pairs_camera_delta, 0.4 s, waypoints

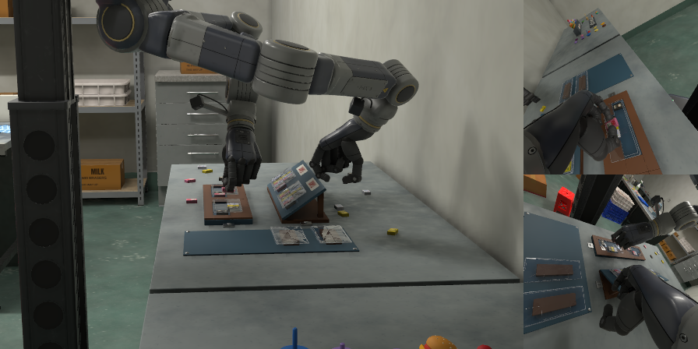R 150 20 1543, 0 98 19, -82 -11 56, 17, tips 17 25 106, 17 69 108, 7 44 74, -10 40 66, -21 39 60. L -73 37 1668, -19 96 21, -22 -25 94, 4, tips 18 -33 107, 19 -59 108, 6 -45 65, -10 -42 58, -22 -41 52. Base. Camera 407, 0 -98 -19

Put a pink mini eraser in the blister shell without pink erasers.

R: position x=+17 y=+15 z=-8 rotation rx=+0.1 ry=+3.4 rz=+0.5 grip=-1 thumb thumb_x=+0 thumb_y=+0 thumb_z=+0 middle middle_x=+0 middle_y=+0 middle_z=-1 ring ring_x=+0 ring_y=+0 ring_z=+0 little little_x=+0 little_y=+0 little_z=+0 | L: position x=-14 y=+23 z=-33 rotation rx=-1.6 ry=+7.5 rz=+2.3 grip=-4 thumb thumb_x=+0 thumb_y=-3 thumb_z=-2 index index_x=+1 index_y=+5 index_z=-2 middle middle_x=+0 middle_y=+0 middle_z=+0 ring ring_x=+0 ring_y=+0 ring_z=+0 little little_x=+0 little_y=+0 little_z=+0
